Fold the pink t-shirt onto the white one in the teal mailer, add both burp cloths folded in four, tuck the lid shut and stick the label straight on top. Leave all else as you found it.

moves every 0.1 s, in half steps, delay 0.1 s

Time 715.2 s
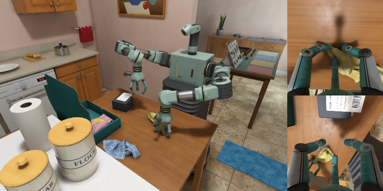C530 R487636504500600500578500562055t500464647i530518647m469518647e457576568 L527672444500600500400500510040t500528647i525486647m476486647e595596435

Lt500494500i495502500m505502500
hold
Lt500494500i495502500m504502500
Lt500494500i496502500m504503500
Lt500494500i496502500m504503500
Lt500494500i496502500m504503500
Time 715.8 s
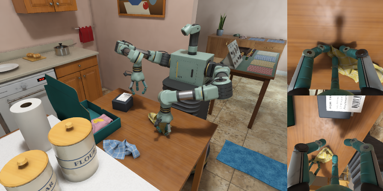C530 R487636504500600500578500562055t500464647i530518647m469518647e457576568 L527672444500600500400500510029t500521647i520489647m480488647e595596435

Lt500494500i496502500m505502500
Lt500494500i496502500m504502500
Lt500494500i496502500m504502500
Lt500494499i496502500m504502500
Lt500494499i496502500m504502500
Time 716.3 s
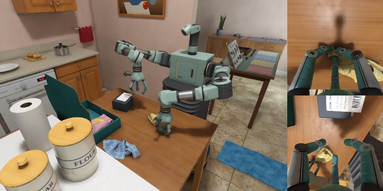C530 R487636504500600500578500562055t500464647i530518647m469518647e457576568 L527672444500600500400500510014t500512647i514492646m486492646e595596435

Lt500494499i496503500m504503500
Lt500494500i496503500m502502500
Lt500499499i495503499m500501499
Li494504499
Lt500491496i492505496m508506496
Lt500479489i480512486m522514487
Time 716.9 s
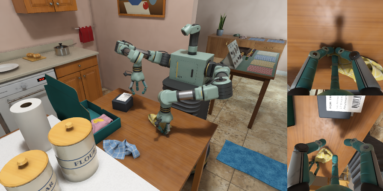C530 R487636504500600500578500562055t500464647i530518647m469518647e457576568 L527672444500600500400500510009t500510648i510494647m486491647e595596435

Lt500471481i471517473m533519474
Lt500470477i470517470m534522469
Lt500471478m533521470
Li470516471
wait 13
L503484501
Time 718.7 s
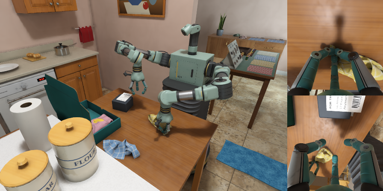C530 R487636504500600500578500562055t500464647i530518647m469518647e457576568 L527673444500600500400500510000t500505646i506497644m491492645e595596435

L502468504498498501500
L502442508498494501500
L504424512500492500500
L504412516498484501500
L505408520499478503500
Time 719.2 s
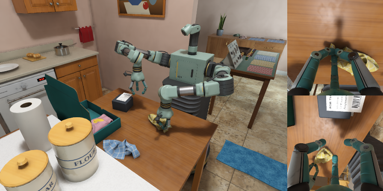C530 R487636504500600500578500562055t500464647i530518647m469518647e457576568 L527664445500600500400500507000t500505646i506497644m491492645e596592436

L505408524497472504500
L507410528498468505500
L507410532496468506500
L508412534496468506500
L508410534496468506500
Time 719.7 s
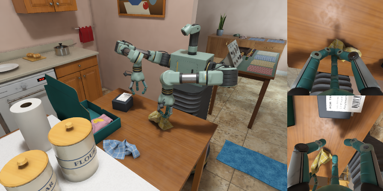C530 R487636504500600500578500562055t500464647i530518647m469518647e457576568 L528646450497600497401496486000t500505646i506498644m491492645e599581437

L510410533498468505500
L509410531498466505500
L510410529498466505500
L510410524497466508500
L512412519498464510500
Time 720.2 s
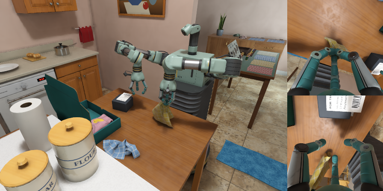C530 R487636504500600500578500562055t500464647i530518647m469518647e457576568 L529628456493600494407492464000t500505646i506498644m491492645e601570440

L513412518500464513500
L514412515502462513500
L516412514502462513500
L517412512502462513500
L519410511500462513500
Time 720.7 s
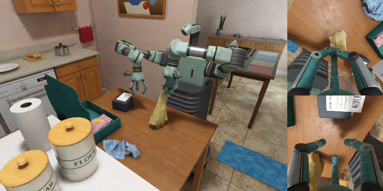C530 R487636504500600500578500562055t500464647i530518647m469518647e457576568 L531610459487599492421484441000t500505646i506498644m492492645e606561444

L519410511500464513500
L521410510500464513500
L521414510500464513500
L519426506501468511500
L515440504500474509500i470516472
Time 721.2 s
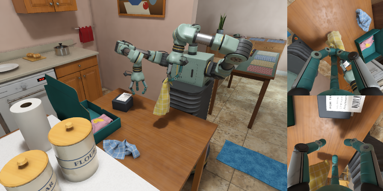C530 R487636504500600500578500562055t500464647i530518647m469518647e457576568 L535592460480597488441478423000t500505646i506498644m492492645e612552448

L510462502
hold
hold
hold
hold
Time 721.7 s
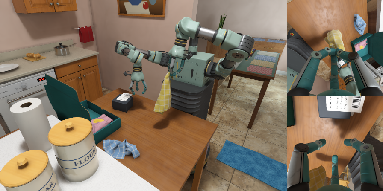C530 R487636504500600500578500562055t500464647i530518647m469518647e457576568 L536586461478597486448477418000t500505646i506498644m492492645e614549451

hold
hold
hold
hold
hold
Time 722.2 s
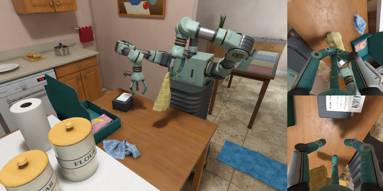C530 R487636504500600500578500562055t500464647i530518647m469518647e457576568 L536586461478597486448476418000t500505646i506498644m492492645e614549451

hold
hold
hold
hold
hold
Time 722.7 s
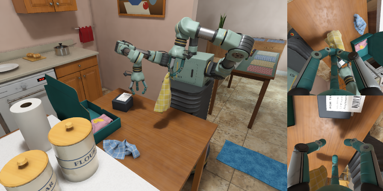C530 R487636504500600500578500562055t500464647i530518647m469518647e457576568 L536586461478597486448476418000t500505646i506498644m492492645e614549451

hold
hold
hold
hold
hold
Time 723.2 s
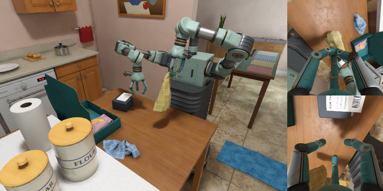C530 R487636504500600500578500562055t500464647i530518647m469518647e457576568 L536586461478597486448476418000t500505646i506498644m492492645e614549451

hold
hold
hold
hold
hold
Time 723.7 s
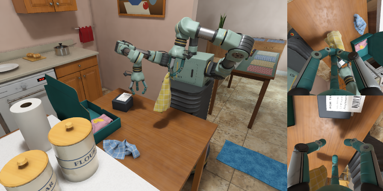C530 R487636504500600500578500562055t500464647i530518647m469518647e457576568 L536586461478597486448476418000t500505646i506498644m492492645e614549451

hold
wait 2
L489500501
L470504499
L445514498
L427524496503500501500
